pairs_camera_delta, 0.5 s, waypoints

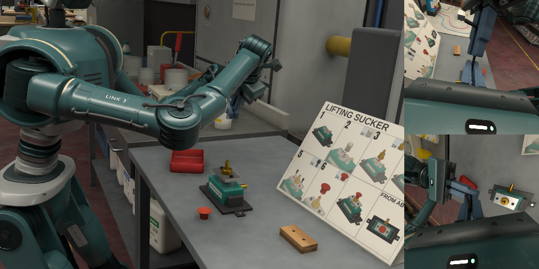R 93 -84 1175, -16 55 82, 60 71 -36, 6. L 88 -58 1202, 19 62 -76, -97 2 -23, 4. Base. Camera 547, 5 -95 -31

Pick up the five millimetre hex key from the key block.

R: position x=+0 y=+0 z=+0 rotation rx=+0.0 ry=+0.1 rz=-0.1 grip=-6 | L: position x=+0 y=+0 z=+0 rotation rx=-0.1 ry=+0.1 rz=-0.1 grip=+22
